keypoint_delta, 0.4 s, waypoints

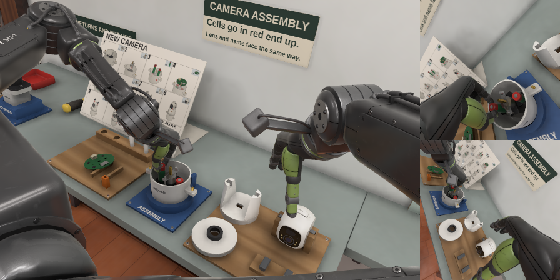R 151 369 432, 0 100 -1, -4 1 100, 96, tips 15 -12 123, 21 106 124, 4 106 125, -13 107 122, -28 104 102. L -82 516 655, -16 98 9, -46 1 -89, 6, tips 15 -32 124, 16 -60 125, 6 -45 63, -10 -43 56, -22 -42 51. Base. Camera 608, 4 55 83, 100 -7 0

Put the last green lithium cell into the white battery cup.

R500500500 L500516500503501504498501495t501487496i502512496m500500500r500500500l500500500 B500500500
